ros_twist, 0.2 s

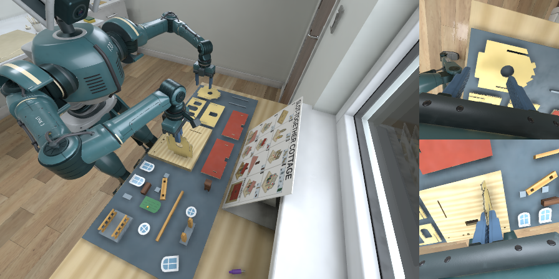R 456 -74 140, 0 1 -100, -1 -100 -1, 3. L 362 399 65, -1 -1 -100, 100 -1 -1, 69. Base. Camera 707 -468 679, -20 62 -76, 93 37 5

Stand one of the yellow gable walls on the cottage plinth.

right_twist: {linear: {x: -0.005, y: -0.017, z: 0.001}, angular: {x: 0.18, y: -0.02, z: 0.00}}
right_gripper: {position: 0.000}
left_twist: {linear: {x: 0.000, y: 0.000, z: 0.000}, angular: {x: 0.00, y: 0.00, z: 0.00}}
left_gripper: {position: 0.069}
cmd_vel: {linear: {x: 0.000, y: 0.000}, angular: {z: 0.00}}
